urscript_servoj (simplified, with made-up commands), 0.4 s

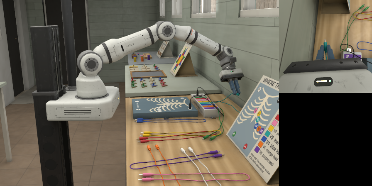R joints -20 65 53 -39 69 -67, 781 124 931, 19 -56 -80, -97 -25 -5, 10. Torso joints 542. Base. Camera 410 -1461 1312, -8 97 -23, 100 7 -3
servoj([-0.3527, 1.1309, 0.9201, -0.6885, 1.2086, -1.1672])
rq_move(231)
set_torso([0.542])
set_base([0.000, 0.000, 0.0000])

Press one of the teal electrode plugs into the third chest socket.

servoj([-0.2532, 0.8959, 1.1070, -0.6190, 1.2130, -1.2538])
rq_move(255)
